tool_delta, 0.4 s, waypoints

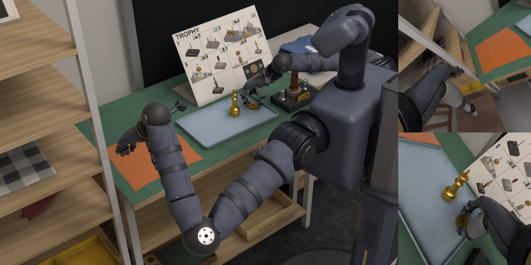R 143 1118 1701, 0 100 0, -88 0 47, 31, tips 15 24 124, 23 69 126, 7 70 125, -10 40 61, -21 39 55. L -213 909 1139, 0 100 0, 71 0 -70, 96, tips 15 12 123, 21 -106 124, 4 -106 125, -13 -107 122, -28 -104 102. Base. Camera 1918, -4 59 81, 100 6 0

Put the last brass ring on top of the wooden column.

R495496465500500500485t501515497i500494498m499493498r500500497l500501497 B500500500
